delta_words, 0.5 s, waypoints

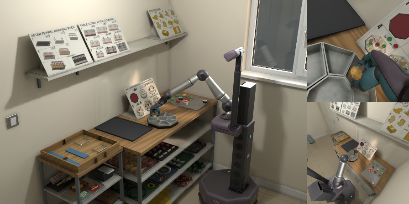R 8 1370 3064, 0 100 0, -97 0 25, 23, tips 16 20 124, 15 71 126, 6 44 67, -10 42 59, -22 41 54. Base. Camera 1406, 0 37 93, 100 0 0

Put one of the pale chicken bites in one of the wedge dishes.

R up 13 open 12t499492500i500510500m500499504r500499502l500499502 B500500500
